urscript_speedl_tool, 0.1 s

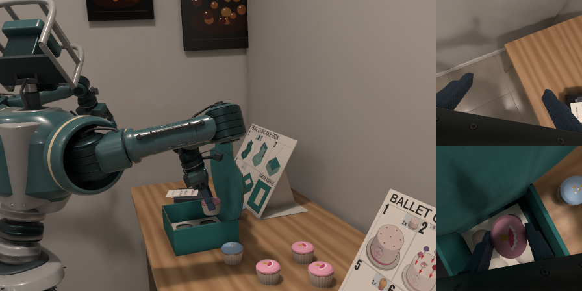R -45 440 1178, 34 94 0, 2 0 -100, 49. L -468 260 1551, 16 88 45, 95 -1 -33, 110. Base. Camera 557, -1 21 98, 100 5 0

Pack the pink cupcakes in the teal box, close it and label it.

speedl(in_tool([-0.043, -0.012, 0.175, 0.00, 0.00, 0.00]), a=5) # right
rq_move(145) # right
speedl(in_tool([0.000, 0.000, 0.000, 0.00, 0.00, 0.00]), a=5) # left
rq_move(0) # left
set_base([0.000, 0.000, 0.00])
